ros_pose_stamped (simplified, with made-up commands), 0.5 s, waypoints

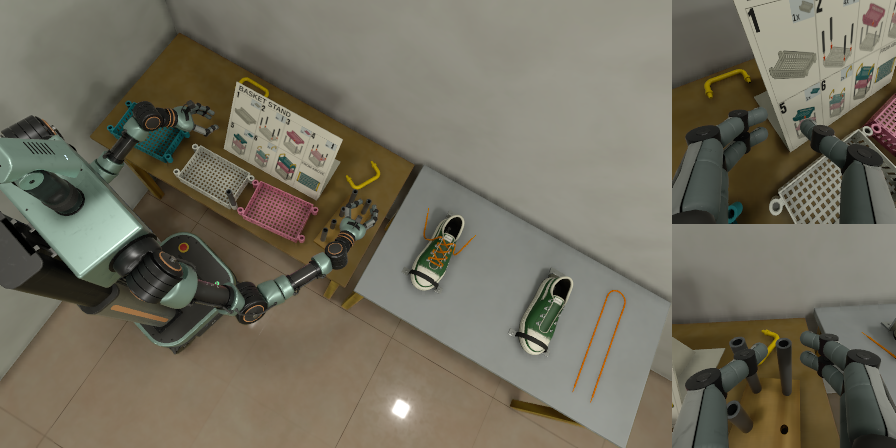R 700 -413 163, 92 25 -31, 26 -97 0, 34, tips 0 -26 146, 12 25 147, -12 25 146. L 519 181 192, 72 -26 -64, -34 -94 0, 34, tips 0 26 145, 12 -25 146, -12 -25 147. Base. Camera 182 -588 1607, 26 13 -96, 70 -70 9
right_pose: {position: {x: 0.7004, y: -0.4131, z: 0.1634}, orientation: {x: -0.802, y: -0.106, z: -0.583, w: 0.076}}
right_gripper: {position: 0.0336}
right_thumb: {thumb_x: 0.0000, thumb_y: -0.0259, thumb_z: 0.1456}
right_index: {index_x: 0.0115, index_y: 0.0248, index_z: 0.1471}
right_middle: {middle_x: -0.0115, middle_y: 0.0247, middle_z: 0.1464}
left_pose: {position: {x: 0.5188, y: 0.1808, z: 0.1915}, orientation: {x: 0.893, y: -0.155, z: 0.417, w: 0.071}}
left_gripper: {position: 0.0335}
left_thumb: {thumb_x: 0.0000, thumb_y: 0.0258, thumb_z: 0.1455}
left_index: {index_x: 0.0115, index_y: -0.0250, index_z: 0.1465}
left_middle: {middle_x: -0.0115, middle_y: -0.0246, middle_z: 0.1466}
base: {forward: 0.0000, left: 0.0000, turn_left: 0.000}

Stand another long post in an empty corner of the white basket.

right_pose: {position: {x: 0.7203, y: -0.4076, z: 0.1362}, orientation: {x: -0.802, y: -0.106, z: -0.583, w: 0.076}}
right_gripper: {position: 0.0339}
right_thumb: {thumb_x: 0.0000, thumb_y: -0.0260, thumb_z: 0.1456}
right_index: {index_x: 0.0115, index_y: 0.0248, index_z: 0.1470}
right_middle: {middle_x: -0.0115, middle_y: 0.0252, middle_z: 0.1470}
left_pose: {position: {x: 0.5192, y: 0.1811, z: 0.1913}, orientation: {x: 0.893, y: -0.155, z: 0.417, w: 0.071}}
left_gripper: {position: 0.0334}
left_thumb: {thumb_x: 0.0000, thumb_y: 0.0259, thumb_z: 0.1455}
left_index: {index_x: 0.0115, index_y: -0.0246, index_z: 0.1464}
left_middle: {middle_x: -0.0115, middle_y: -0.0247, middle_z: 0.1465}
base: {forward: 0.0000, left: -0.0001, turn_left: 0.000}
